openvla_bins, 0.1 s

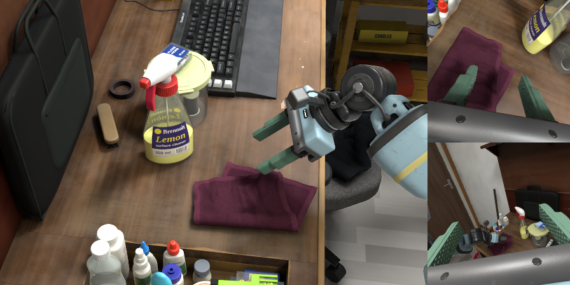R 367 -512 986, -78 49 -39, -62 -54 56, 110. L 84 14 1046, -72 46 52, -6 -79 61, 60. Camera 852, 0 -70 -71

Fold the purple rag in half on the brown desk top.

128 128 128 128 128 128 255 133 130 128 123 134 139 139
